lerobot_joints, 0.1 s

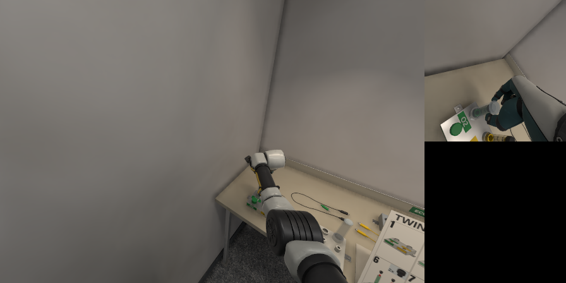R joints 63 -7 29 -12 -56 12, 732 -162 153, 0 -2 -100, 100 -6 0, 16, tips 15 22 125, 16 63 126, 6 44 74, -9 40 66, -21 39 59. Torso joints 439. Base. Camera 84 10 719, 86 12 -49, 14 -99 0
{"j1.pos": 63.2, "j2.pos": -7.2, "j3.pos": 28.9, "j4.pos": -11.6, "j5.pos": -56.0, "j6.pos": 12.1, "grip.pos": 17, "thumb_x.pos": 15.3, "thumb_y.pos": 22.0, "thumb_z.pos": 124.9, "index_x.pos": 15.8, "index_y.pos": 62.9, "index_z.pos": 126.4, "middle_x.pos": 5.9, "middle_y.pos": 43.6, "middle_z.pos": 74.1, "ring_x.pos": -9.5, "ring_y.pos": 40.1, "ring_z.pos": 65.7, "little_x.pos": -21.0, "little_y.pos": 39.0, "little_z.pos": 59.3, "t1.pos": 439.4, "forward.pos": 0.0, "left.pos": 0.0, "turn_left.pos": 0.0}

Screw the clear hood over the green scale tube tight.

{"j1.pos": 63.1, "j2.pos": -7.2, "j3.pos": 29.1, "j4.pos": -11.6, "j5.pos": -56.1, "j6.pos": 12.0, "grip.pos": 1, "thumb_x.pos": 16.2, "thumb_y.pos": 39.0, "thumb_z.pos": 120.9, "index_x.pos": 16.8, "index_y.pos": 51.9, "index_z.pos": 122.4, "middle_x.pos": 5.9, "middle_y.pos": 43.6, "middle_z.pos": 71.1, "ring_x.pos": -9.5, "ring_y.pos": 40.1, "ring_z.pos": 63.7, "little_x.pos": -21.0, "little_y.pos": 39.0, "little_z.pos": 57.3, "t1.pos": 439.4, "forward.pos": 0.1, "left.pos": -0.1, "turn_left.pos": 0.0}
